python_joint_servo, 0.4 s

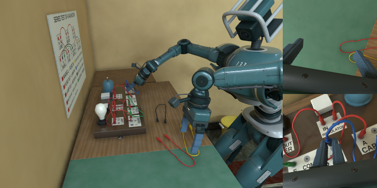R joints 105 59 -117 99 50 -51 71, 612 -358 92, 71 -15 -69, -20 -98 0, 11. L joints -25 121 27 108 -69 71 -149, 443 358 174, 19 0 -98, 0 -100 0, 110. Torso joints 321. Base. Camera 641 956 595, -8 -92 -38, -99 10 -5
right.servo_j([1.826, 1.034, -2.036, 1.724, 0.874, -0.882, 1.238])
right.gripper.move(0.011)
left.servo_j([-0.435, 2.117, 0.466, 1.882, -1.200, 1.235, -2.607])
left.gripper.move(0.110)
torso.move(0.321)
base.move(0.000, 0.000, 0.000)

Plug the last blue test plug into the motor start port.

right.servo_j([1.784, 1.044, -2.037, 1.735, 0.798, -0.860, 1.292])
right.gripper.move(0.000)
